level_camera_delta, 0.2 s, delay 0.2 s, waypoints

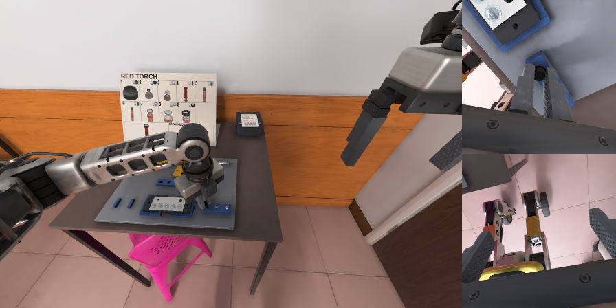R 221 147 163, 0 100 0, 100 0 -6, 110. L -74 406 262, 0 100 0, 75 0 66, 12. Base. Camera 460, 0 66 75, 100 0 0

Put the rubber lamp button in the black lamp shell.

R499500501 L430485520500579500491 B500500500
